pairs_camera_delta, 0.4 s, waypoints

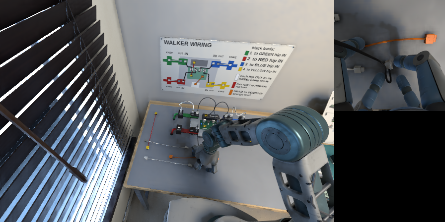R 186 271 800, 1 67 74, 57 61 -55, 84, tips 0 -71 158, 24 0 158, 0 32 158, -24 0 158. Base. Camera 806, 0 -66 -75

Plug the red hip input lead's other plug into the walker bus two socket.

position x=+0 y=+6 z=+7 rotation rx=+0.2 ry=-0.2 rz=+0.1 thumb thumb_x=+0 thumb_y=+0 thumb_z=+0 index index_x=+1 index_y=+0 index_z=+0 middle middle_x=+0 middle_y=+0 middle_z=+0 ring ring_x=+0 ring_y=+0 ring_z=+0 | base forward=+0 left=+0 turn_left=+0.0
